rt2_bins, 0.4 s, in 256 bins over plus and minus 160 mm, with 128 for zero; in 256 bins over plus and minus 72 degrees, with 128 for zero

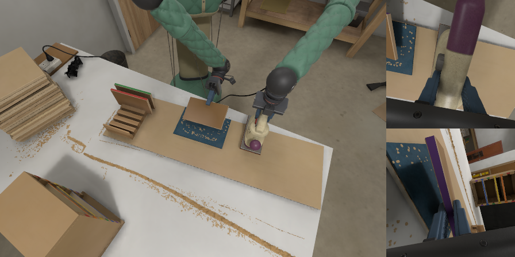R 728 23 886, 86 -40 -31, 23 -23 94, 11. L 895 219 989, 0 0 -100, 42 91 0, 34. Base. Camera 1306 -76 1669, -49 1 -87, 8 100 -3

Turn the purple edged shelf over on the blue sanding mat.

0 128 128 107 120 132 131 201 128 128 128 128 128 128 198 128 128 128
